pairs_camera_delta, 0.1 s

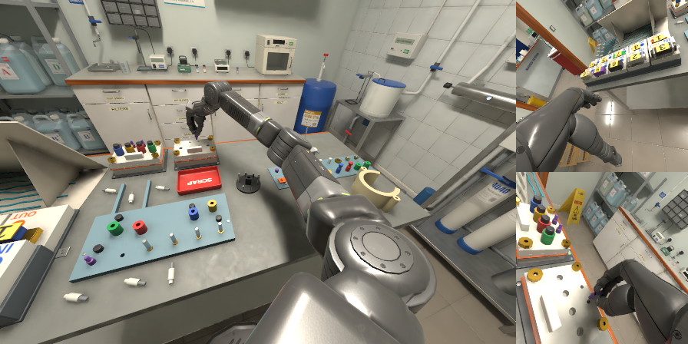R -256 -168 720, -17 70 70, -81 -50 30, 0, tips 15 39 124, 24 57 126, 6 51 125, -10 43 56, -22 42 51. L -521 296 -176, -7 75 66, 74 48 -47, 96, tips 15 12 123, 21 -106 124, 4 -106 125, -13 -107 122, -28 -104 102. Base. Head -48 38. Camera 474, 8 -75 -66

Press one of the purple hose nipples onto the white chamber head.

R: position x=+0 y=+2 z=+4 rotation rx=+0.3 ry=+0.1 rz=+0.1 thumb thumb_x=+0 thumb_y=+5 thumb_z=-1 index index_x=-1 index_y=-6 index_z=-2 middle middle_x=+0 middle_y=+0 middle_z=+0 ring ring_x=+0 ring_y=+0 ring_z=+0 little little_x=+0 little_y=+0 little_z=+0 | L: position x=+0 y=+0 z=+0 | base forward=+0 left=+0 turn_left=+0.0
